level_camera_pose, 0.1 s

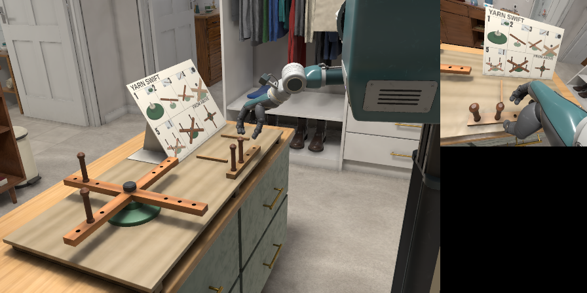R 70 464 1152, -29 93 -24, -64 0 77, 42, tips 15 19 124, 23 76 126, 7 76 125, -10 40 66, -21 39 59. Base. Camera 619, -2 40 91, 100 4 0
R517616538471593476436500577042t500500500i500500500m500500500r500500500l500500500 B500500500

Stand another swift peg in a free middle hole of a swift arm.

R517618538471593476436500577036t500504500i500495500m500495500
